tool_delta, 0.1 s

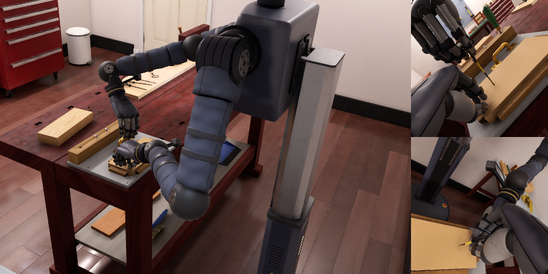R -208 730 1261, 1 100 -10, 65 -8 -75, 12, tips 15 31 124, 21 58 125, 4 57 126, -12 59 122, -28 61 110. L -202 811 1197, -26 92 28, 63 38 -68, 1, tips 15 -39 124, 21 -55 126, 4 -55 125, -12 -56 122, -28 -58 109. Base. Camera 848, 4 50 87, 100 -7 0

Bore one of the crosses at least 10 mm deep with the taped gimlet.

R500500500500501502492t500503500i500496499m500494500r500494500l500494500 L499505507499500500518t500518503i500500500m500500500
